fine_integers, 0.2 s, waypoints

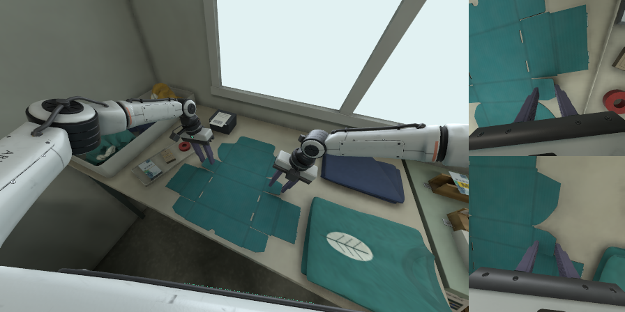R 487 -125 33, 6 18 -98, -30 -93 -19, 42. L 585 184 34, -6 -19 -98, 30 93 -20, 42. Base. Head 7 49. Camera 148 10 579, 66 8 -75, 12 -99 0
48701,-12456,3297,-29138,4529,-461,4238,58517,18444,3390,-4745,-30608,3088,4178,0,0,0,1165,8493

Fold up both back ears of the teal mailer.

48263,-13010,2297,-28299,4387,-653,4186,58459,18941,2390,-4708,-30336,4305,5235,-3,-5,-7,1171,8473
